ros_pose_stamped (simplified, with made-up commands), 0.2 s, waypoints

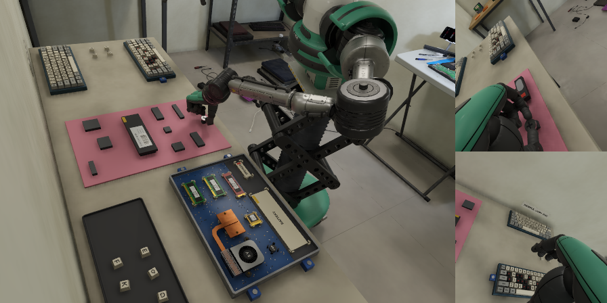R 490 -86 290, 0 0 -100, 100 0 0, 96, tips 15 -12 123, 21 106 124, 4 106 125, -13 107 122, -28 104 102. L 432 161 17, 0 1 -100, -35 94 1, 6, tips 18 -32 106, 18 -61 107, 7 -44 69, -10 -40 61, -21 -40 55. Base. Camera 568 937 620, -21 -71 -67, -98 16 14
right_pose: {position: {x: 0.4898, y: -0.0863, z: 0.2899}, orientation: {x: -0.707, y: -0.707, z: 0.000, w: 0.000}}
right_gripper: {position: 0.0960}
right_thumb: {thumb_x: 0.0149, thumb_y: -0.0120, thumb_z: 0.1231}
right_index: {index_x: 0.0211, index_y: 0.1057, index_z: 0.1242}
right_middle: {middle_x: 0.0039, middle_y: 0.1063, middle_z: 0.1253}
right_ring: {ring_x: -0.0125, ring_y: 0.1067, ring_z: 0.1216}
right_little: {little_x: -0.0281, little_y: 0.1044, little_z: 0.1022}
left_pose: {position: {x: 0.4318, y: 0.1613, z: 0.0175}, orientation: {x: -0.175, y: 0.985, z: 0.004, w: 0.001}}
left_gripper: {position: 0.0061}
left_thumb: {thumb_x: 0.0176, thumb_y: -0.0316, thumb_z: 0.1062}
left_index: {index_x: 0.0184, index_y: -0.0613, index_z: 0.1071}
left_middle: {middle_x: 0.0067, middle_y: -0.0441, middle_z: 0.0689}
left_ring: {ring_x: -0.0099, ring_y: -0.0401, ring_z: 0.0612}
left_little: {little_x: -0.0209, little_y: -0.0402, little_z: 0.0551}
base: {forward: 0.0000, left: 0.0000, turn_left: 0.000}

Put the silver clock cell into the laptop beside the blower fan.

right_pose: {position: {x: 0.4895, y: -0.0864, z: 0.2901}, orientation: {x: -0.707, y: -0.707, z: 0.000, w: 0.000}}
left_pose: {position: {x: 0.4321, y: 0.1613, z: 0.0357}, orientation: {x: -0.176, y: 0.984, z: 0.004, w: 0.001}}
left_gripper: {position: 0.0000}
left_thumb: {thumb_x: 0.0181, thumb_y: -0.0361, thumb_z: 0.1045}
left_index: {index_x: 0.0183, index_y: -0.0575, index_z: 0.1060}
left_middle: {middle_x: 0.0067, middle_y: -0.0441, middle_z: 0.0659}
left_ring: {ring_x: -0.0100, ring_y: -0.0400, ring_z: 0.0595}
left_little: {little_x: -0.0209, little_y: -0.0402, little_z: 0.0531}
